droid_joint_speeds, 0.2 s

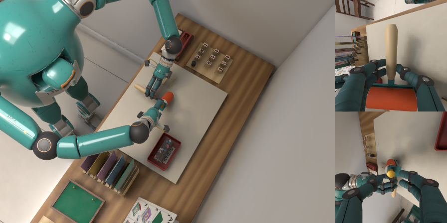R joints 90 14 -66 57 115 -62 123, 476 207 158, -20 67 -71, 21 -68 -70, 35, tips 0 -27 145, 12 25 146, -12 25 146. L joints 16 75 -19 111 112 -54 -61, 389 255 76, 19 -71 -68, -15 66 -74, 15, tips 0 17 145, 12 -16 146, -12 -15 146. Torso joints 483. Base. Camera 740 -150 1412, -17 28 -94, 72 69 7

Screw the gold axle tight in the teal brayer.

[0.03, 0.36, 0.12, 0.33, 0.04, -0.17, 0.08, 0.69, 0.000, -0.005, 0.000, 0.000, 0.007, 0.000, 0.000, 0.008, 0.000, 0.03, 0.00, -0.02, 0.00, -0.02, -0.01, 0.03, 1.00, 0.000, 0.000, 0.000, 0.000, 0.000, 0.000, 0.000, 0.000, 0.000, 0.000, 0.000, 0.000, 0.00]
